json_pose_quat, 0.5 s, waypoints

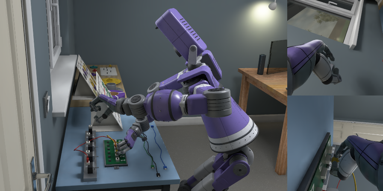R 444 180 39, 76 41 -51, -40 91 13, 5, tips 18 33 107, 19 59 108, 6 45 62, -10 43 55. L 467 425 335, 76 20 -62, -59 62 -52, 14, tips 17 -27 106, 17 -67 108, 6 -44 74, -10 -40 66. Base. Camera 0 1576 843, 20 -92 -32, -97 -22 3
{"right": {"position": [0.444, 0.180, 0.039], "rotation": [0.470, -0.148, 0.856, 0.160], "gripper": 0.005, "thumb": [0.018, 0.033, 0.107], "index": [0.019, 0.059, 0.108], "middle": [0.006, 0.045, 0.062], "ring": [-0.010, 0.043, 0.055]}, "left": {"position": [0.467, 0.425, 0.335], "rotation": [0.423, -0.424, 0.794, -0.102], "gripper": 0.014, "thumb": [0.017, -0.027, 0.106], "index": [0.017, -0.067, 0.108], "middle": [0.006, -0.044, 0.074], "ring": [-0.010, -0.040, 0.066]}, "base": [0.000, 0.000, 0.000]}

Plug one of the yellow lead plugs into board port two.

{"right": {"position": [0.442, 0.181, 0.029], "rotation": [0.468, -0.148, 0.856, 0.159], "gripper": 0.000, "thumb": [0.021, 0.052, 0.096], "index": [0.022, 0.040, 0.095], "middle": [0.006, 0.045, 0.063]}, "left": {"position": [0.468, 0.425, 0.335], "rotation": [0.419, -0.423, 0.797, -0.102], "ring": [-0.010, -0.040, 0.065]}, "base": [0.000, 0.000, 0.001]}
